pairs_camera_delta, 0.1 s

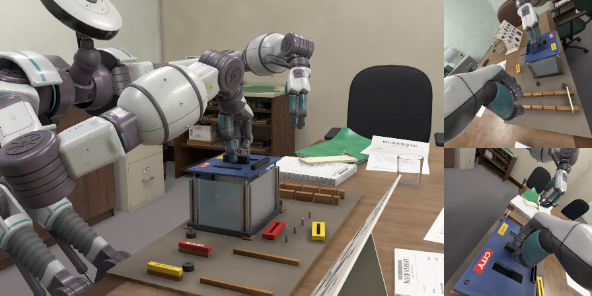R 36 17 1282, 3 97 22, 45 -21 87, 9, tips 22 43 153, 34 73 155, 9 73 154. L 225 -80 1536, 2 98 21, -2 -21 98, 18, tips 21 -39 154, 34 -78 154, 9 -77 154. Base. Camera 1223, -1 -98 -21

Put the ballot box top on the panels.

R: position x=+1 y=+1 z=+1 rotation rx=+0.2 ry=+0.0 rz=-0.1 grip=-9 thumb thumb_x=+2 thumb_y=+11 thumb_z=-3 index index_x=-1 index_y=-6 index_z=-2 middle middle_x=+0 middle_y=-4 middle_z=-2 | L: position x=+0 y=+0 z=+0 grip=+1 thumb thumb_x=+0 thumb_y=+0 thumb_z=+0 | base forward=+0 left=+0 turn_left=+0.0
